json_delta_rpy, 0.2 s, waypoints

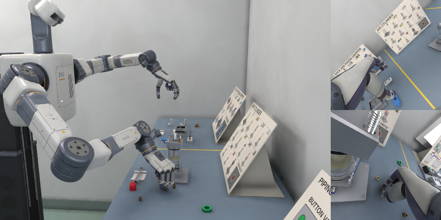R 533 -127 17, 0 0 -100, 89 -45 0, 1, tips 15 33 125, 16 54 126, 7 43 74, -10 40 66, -21 39 59. L 499 370 273, 0 0 -100, -98 17 0, 72, tips 15 -4 124, 23 -90 126, 6 -90 125, -10 -40 66, -21 -39 59. Base. Camera 629 -1146 517, -9 98 -20, 100 9 -1

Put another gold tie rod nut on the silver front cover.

{"right": {"position": {"x": 0.0, "y": 0.0, "z": 5.0}, "rotation": {"roll": 0.0, "pitch": -0.1, "yaw": 0.2}, "thumb": {"thumb_x": 1.0, "thumb_y": 13.0, "thumb_z": -4.0}, "index": {"index_x": 2.0, "index_y": -12.0, "index_z": -5.0}, "middle": {"middle_x": 0.0, "middle_y": 0.0, "middle_z": -2.8}, "ring": {"ring_x": 0.0, "ring_y": 0.0, "ring_z": -2.8}, "little": {"little_x": 0.1, "little_y": 0.0, "little_z": -2.8}}, "left": {"position": {"x": 0.2, "y": 0.0, "z": -0.4}, "thumb": {"thumb_x": 0.1, "thumb_y": 0.6, "thumb_z": 0.0}, "index": {"index_x": 0.9, "index_y": -0.6, "index_z": 0.0}, "middle": {"middle_x": -0.1, "middle_y": -0.7, "middle_z": 0.0}, "ring": {"ring_x": 0.0, "ring_y": 0.0, "ring_z": 0.2}, "little": {"little_x": 0.1, "little_y": -0.4, "little_z": -0.8}}, "base": {"forward": 0.0, "left": 0.2, "turn_left": 0.0}}
